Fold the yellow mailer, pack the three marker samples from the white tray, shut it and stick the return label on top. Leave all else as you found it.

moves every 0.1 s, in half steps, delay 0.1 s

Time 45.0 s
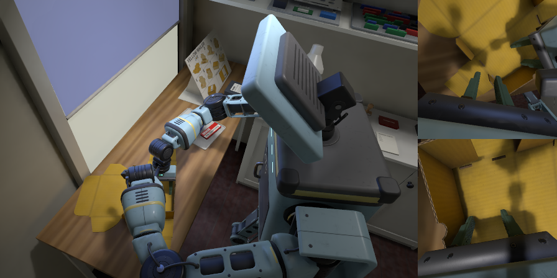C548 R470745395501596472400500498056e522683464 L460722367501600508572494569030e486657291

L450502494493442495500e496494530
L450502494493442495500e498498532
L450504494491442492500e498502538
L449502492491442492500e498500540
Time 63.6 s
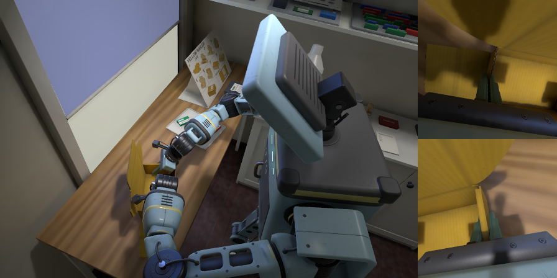C548 R458743420443582497494499600009e540690478 L465737366477597500497499600002e487663292

hold
hold
hold
hold
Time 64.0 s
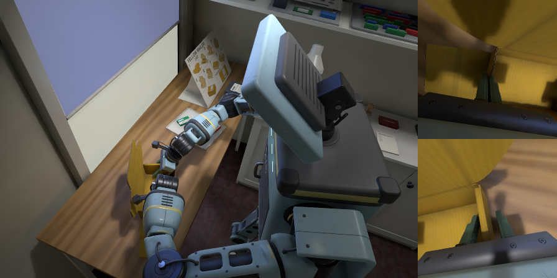C548 R459743419444583496494500600036e540690478 L465737366476597500497499600002e487663292

R498520502499500506480 L496496499500500500522
R498518502499500506471 L496486499
R497518504501500506500 L502460502
L507438504
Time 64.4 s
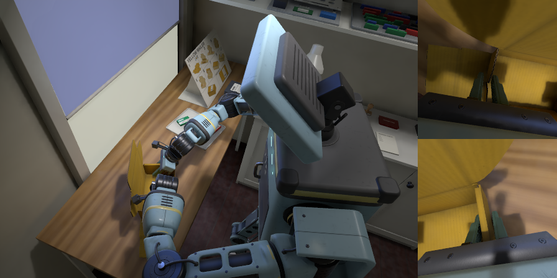C548 R459743419444583496493501600015e540691478 L465736365476597500497499600024e487662292

L510430502
L509436494498498500532
R498518502499500506497 L507464454e505470456
L504492409498498502500e517480416
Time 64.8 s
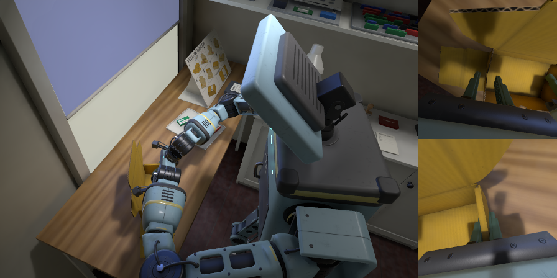C548 R459743420444583496493500600009e540690478 L467722365476597500497500600038e486655289

L505504385497496504500e529490398
L505506383497496505500e537492397
L505504385495496505500e545490399
L506508389e549494406
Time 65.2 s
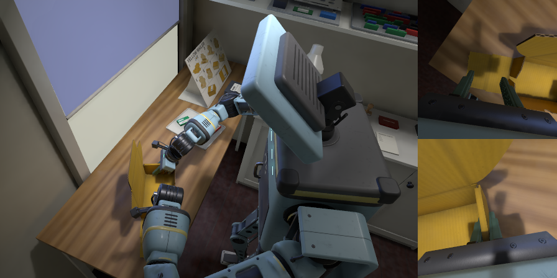C548 R459743420444583496493500600009e540690479 L469721342473596498495501600056e492652269

L504528397495498503500e551502416
L504552409497496504500e547516436
L501580445497496504500e526532471
L500598480e505544505
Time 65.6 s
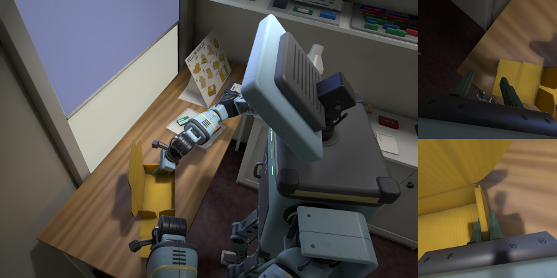C548 R459743420444583496493500600009e540690479 L470727320470595495492503600056e503653251

L498574500
L498540502
L500524500
L500520500
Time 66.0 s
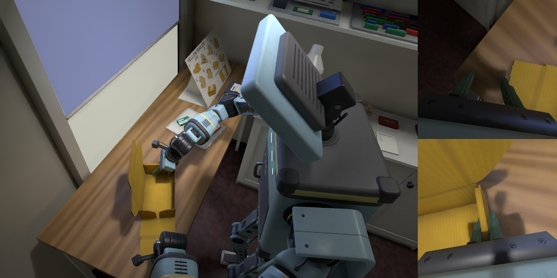C548 R459743420444583496493500600009e540690479 L470742317469595493491504600056e504660252

L498512502
hold
hold
L498504510
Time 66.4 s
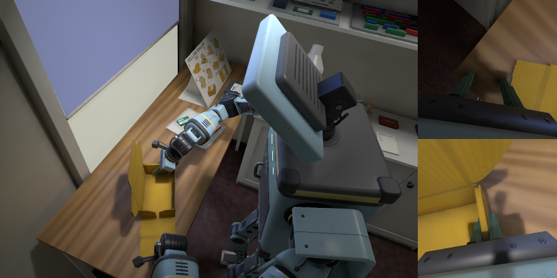C548 R459743420444583496493500600009e540690478 L470744317469595494491504600056e504661252

L498502520
L496502528
L495502527
L496502520
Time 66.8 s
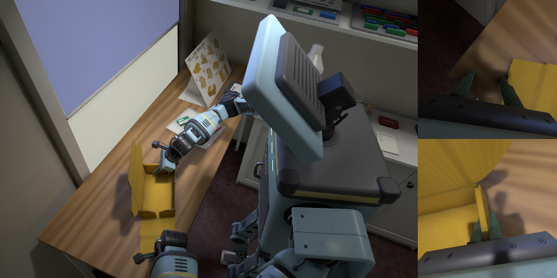C548 R459743420444583496493500600009e540690478 L470744320469595493491504600055e502662254

hold
hold
L496494511
L496486511502500500500
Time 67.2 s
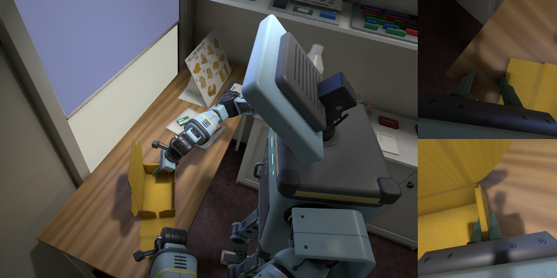C548 R459743420444583496493500600009e540690479 L470744321470595492491505599054e501662256

L497474516
L496468518
R498518500499500506500 L497464524e491480506
L496464528
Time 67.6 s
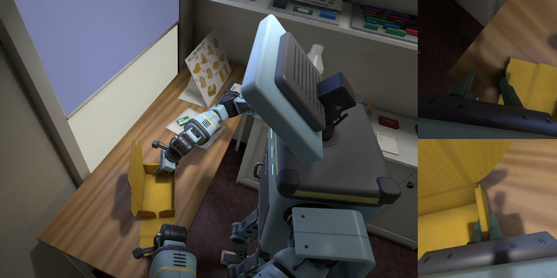C548 R458743420444583497493500600009e540690478 L470740321470595492490505599055e501660256

L498466532
L497470534
L497476536
L497484538504500501500
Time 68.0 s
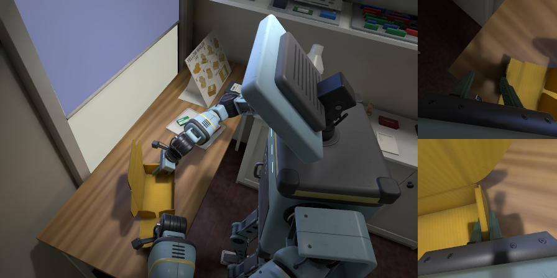C548 R458743420444583497494500600009e540690478 L469732326469595492490505599055e499657258

L495504538514500501500
L495526536526500501500
L495530538532500502500
L494526540530500504500
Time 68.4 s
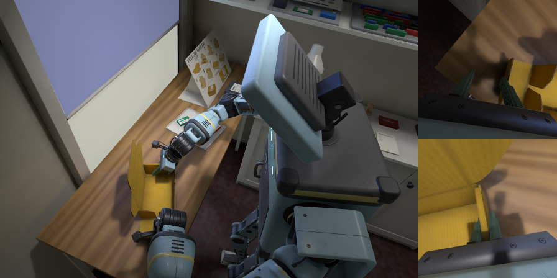C548 R458743420444583497493500600009e540690478 L469732334469595502490495599056e498659259

L495528526510502502500e498514510
L498536508490502498500e484510529
L499540496472500496500e474512550
L500542490462500497500e469514563
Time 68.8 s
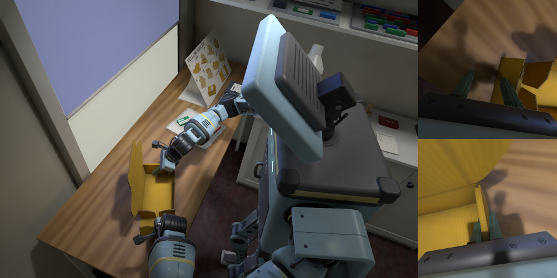C548 R458743420444583497493500600009e540690478 L468738339468594511491486599056e498662261

L500530500472500496500e477510555
L500522512488500498500
L500518512
hold
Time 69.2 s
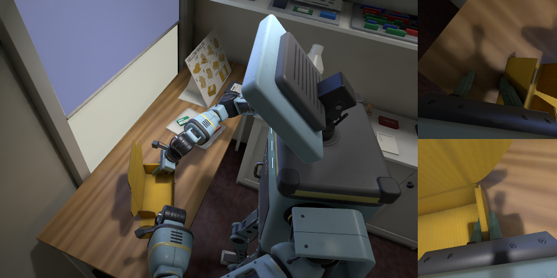C548 R458743420444583497493500600009e540690478 L468743338469595494490503599055e494664270

hold
hold
L498508508
L497508514
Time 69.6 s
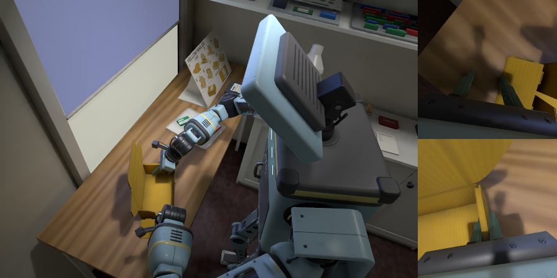C548 R458743420444583497493500600009e540690478 L468744339469595494491503599055e494664271

hold
hold
hold
L497492514
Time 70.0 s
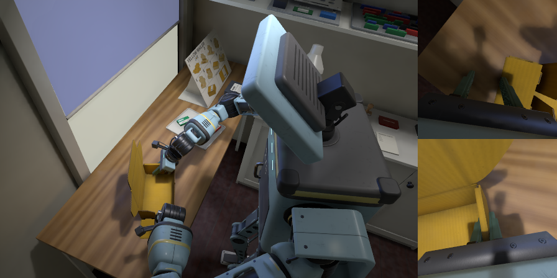C548 R458743420444583497493500600009e540690478 L468743339469595493490504599054e493664272

L494474519500504500500
L490456529500504508500
L490450529499502516500
L489450533498502518500
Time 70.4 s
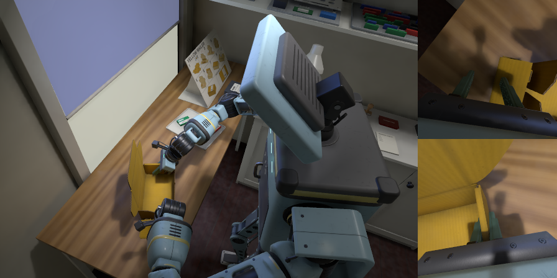C548 R458743420444583496493500600009e540690479 L467738343467594493492504600056e492663273

L489452536498502518500e485478534
L489456535498500518500e485478534
L488460530498500520504
L489464533498500520500
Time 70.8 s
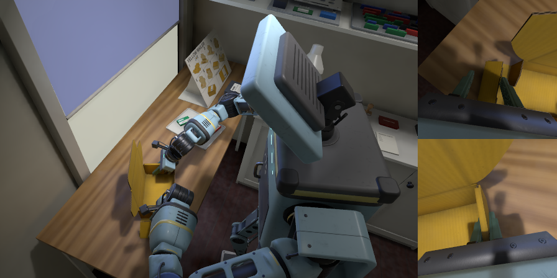C548 R458743420444583496493500600009e540690478 L465727350454588493492504600056e489658279

L488464540498502518508
L491474547498502510500
L492488549499500504500
L494512552e493506554
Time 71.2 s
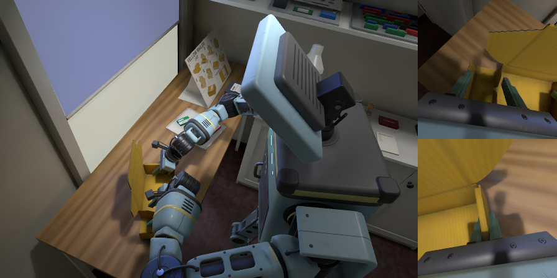C548 R458743420444583496493500600009e540690478 L463720358443582492492504600064e487657288

L495532548
L496546532
L499550516500500500486
L499550506
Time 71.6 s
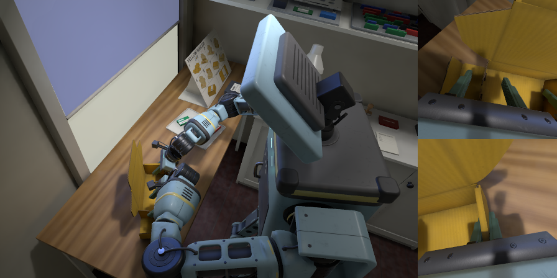C548 R458743420444583496493500600009e540690478 L462725368443582492492504600064e486660298

L498546502500500500482
L499540496
L500536492500500498488e503512495
L500534490506500499500
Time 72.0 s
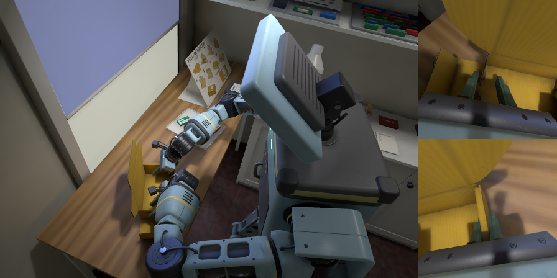C548 R458743420444583496493500600009e540690479 L462734368443581492492505600037e488666300

L500532490508500500494
L499528494506502499500
L498524500
L498522502
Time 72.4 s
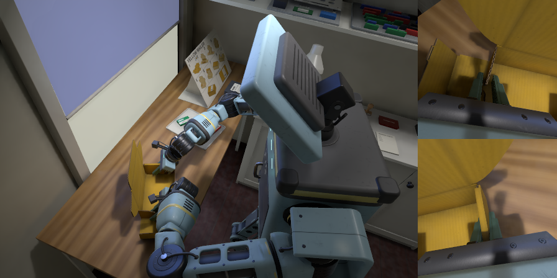C548 R458743420444583496493500600009e540690479 L463741366443582495492500600020e489669297

L500518500
L502516500
hold
hold
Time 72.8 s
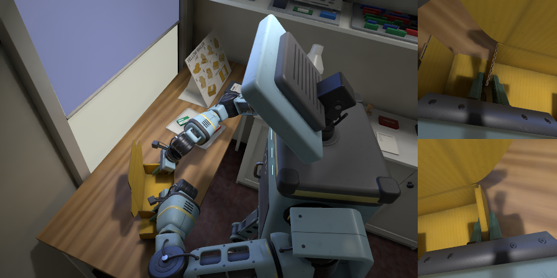C548 R458743420444583496493500600009e540690478 L462743366443582496493500600020e489670297

L500512498499498504500
hold
hold
L500506500
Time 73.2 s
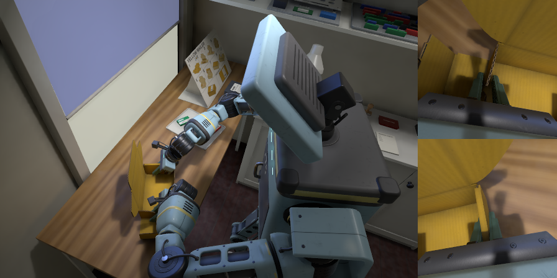C548 R458743420444583496493500600009e540690478 L462743366444583496492499600020e489670296

L500500500497500504497
hold
L500502500500500502497
L500502500500500502497
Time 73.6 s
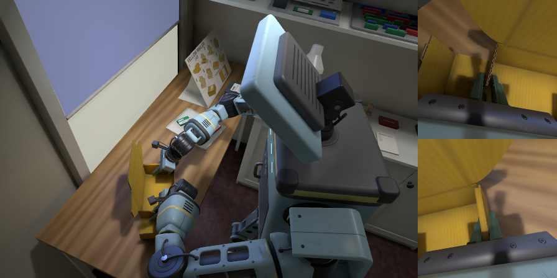C548 R458743420444583496493500600009e540690479 L462743366443582496492500600017e489670297

L500502500500500502497
L500504500500500502497
L500504500500500500497
L500504500500500500497
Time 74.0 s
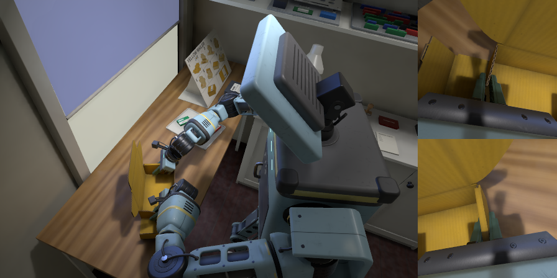C548 R458743420444583496493500600009e540690479 L462743366443582496492500600009e489670296

hold
L500504500500500502497
hold
hold
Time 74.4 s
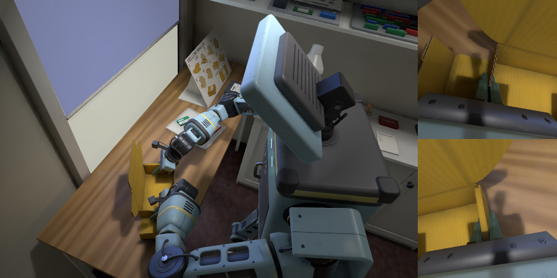C548 R458743420444583496493500600009e540690479 L462742366443582496492500600003e489670296

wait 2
L500506500500500500507
L500514500e501502506
L500522500
L500524500
R498518500499502506527 L500524500498500502533
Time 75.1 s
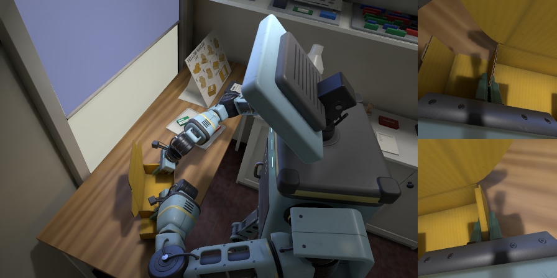C548 R458743420444583496493500600009e540690478 L462743366443582496492499600003e489670297

hold
hold
L501520504502502502500
hold
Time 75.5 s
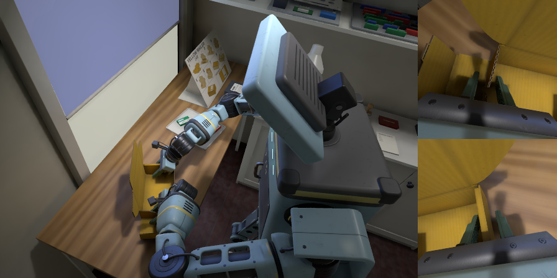C548 R458743419444583496493500600036e540690478 L462743366444582495491500600035e489670297

hold
L500508502499502504496
L500500502
L500498502499500504500
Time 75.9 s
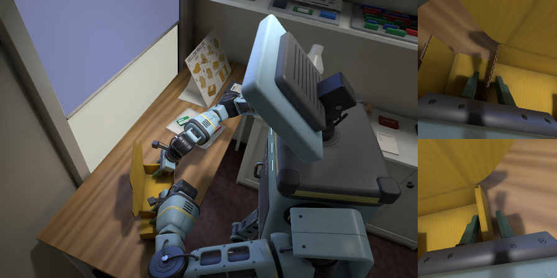C548 R458743419444583496493500600036e540690478 L462743366444583496492499600036e489670296

L500498502499500504496
hold
L500502502500500502496
hold
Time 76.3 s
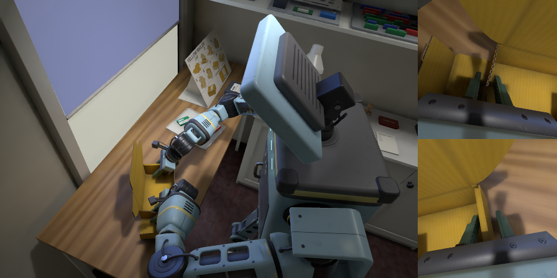C548 R458743419444582496493500600036e540691478 L462742366443582496493500600028e489670296

L498502500500500500496
L498502500
L498502500500500500496
hold
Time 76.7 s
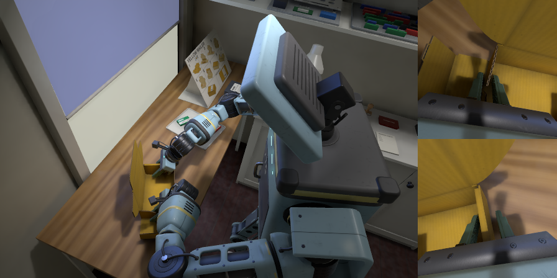C548 R458743419443582496493500600036e540691478 L462742366443582496493500600020e489670296

L500504502498500500496
hold
L498502500500500500497
L498502500
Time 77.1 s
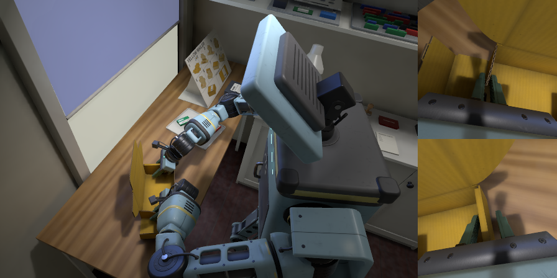C548 R458743419443582496493500600036e540691478 L462742366442582496493500600012e489670297

L498504500500500500497
L500504502
hold
hold
L500504502500500498497
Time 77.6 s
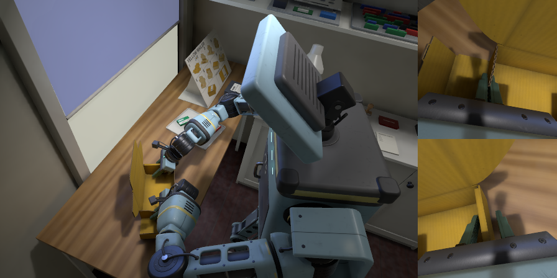C548 R458743419443582496493500600036e540691478 L462742366442582496492500600003e489670297

hold
hold
L500504500500500498506
hold
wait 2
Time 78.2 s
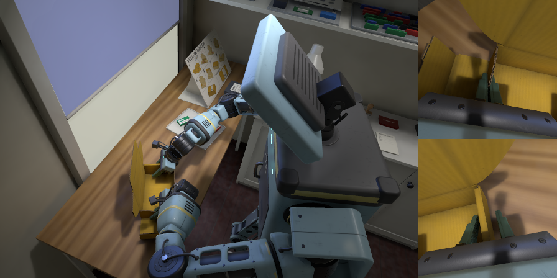C548 R458743419444582496493500600036e540691478 L462742366442582496492500600002e489670297

L500514502
L500524502
L500526500
L500524500500500500533
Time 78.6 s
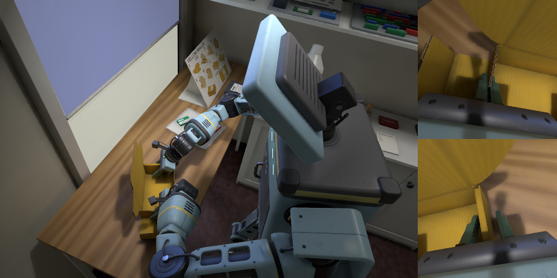C548 R458743419443582496493500600036e540690478 L462743366443582496492500600003e489670297

hold
hold
hold
hold
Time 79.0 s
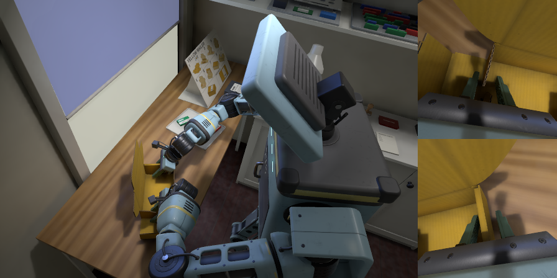C548 R458743419444583496493500600036e540690478 L463743368444583497493498600035e489671297

hold
R495524513523498507500 L498522479473500501500e498498532
R491526523543498509500 L500522469455500499500e497496556
R492526519533500509500 L500526471464498499500
R494526511513500507500 L499528473
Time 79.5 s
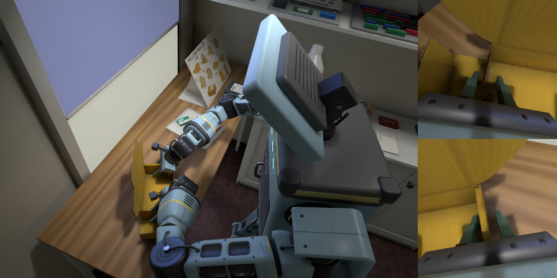C548 R458743421443582508492485599036e537690476 L463742367443581486493512599038e489669303

hold
R494524501499500506496 L499528475493498496496
R495514493479500504500 L499518485513498498500
R495502483461500502496 L497506495529498500496
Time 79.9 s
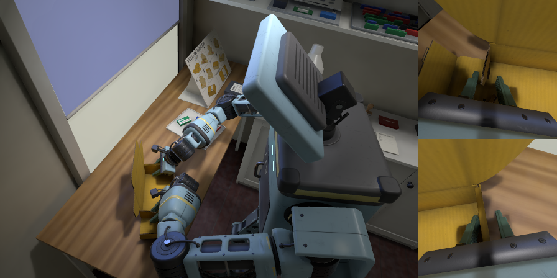C548 R458743422443581511492481598032e537690475 L463742367442580484493515599035e489669304

R494498487471500504500 L496502497522498500500
L496500499508500502497
hold
hold
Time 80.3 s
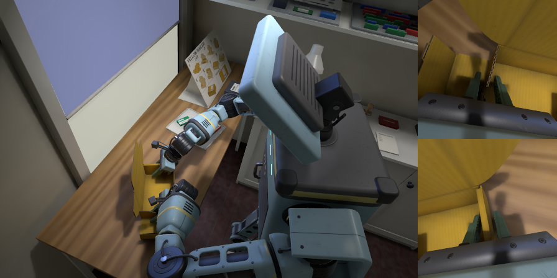C548 R458743419443582495492500600028e540691479 L462742366443582496492499600028e489670296

hold
hold
hold
L502506500
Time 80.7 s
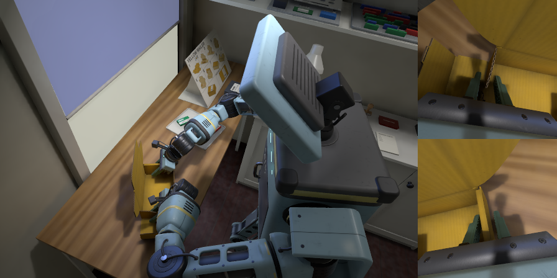C548 R458743419442581496492500600028e540691479 L462742366442582496492500600028e489670297

L504508501
hold
hold
hold
R500514500500500500488 L504458501e491472496
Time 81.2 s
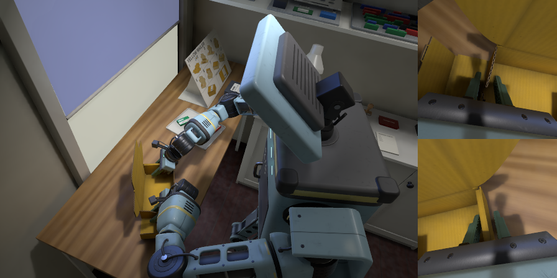C548 R458743420442581496492500600028e540691479 L462742366442582496492500600028e489670297

R500522500500500500479 L508410500500500500528e484446487
R502522500 L508392489502500498500e487440473
R502522500 L509410473504500493500e494448456
L512448439509498485500e507466416
